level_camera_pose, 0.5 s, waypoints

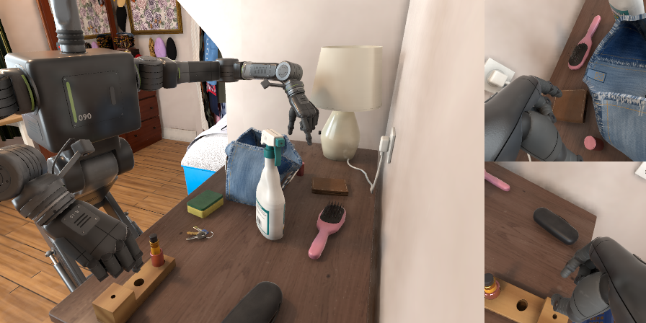R -208 354 385, 11 97 23, 91 0 -41, 15, tips 15 26 124, 15 68 126, 6 43 74, -10 40 66, -21 39 60. L 185 320 924, 0 100 0, -39 0 92, 72, tips 15 12 123, 15 -105 123, 6 -43 74, -10 -40 66, -21 -39 60. Base. Camera 472, -1 40 92, 100 2 0
R448588346511597523591500459015t500500500i500500500m500500500r500500500l500500500 L546580481500600500461500592072t500500500i500500500m500500500r500500500l500500500 B500500500

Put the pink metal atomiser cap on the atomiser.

R448588346511597524591500459016i500500499m500501499 L550597486500600500460500592072m500500499l500500499
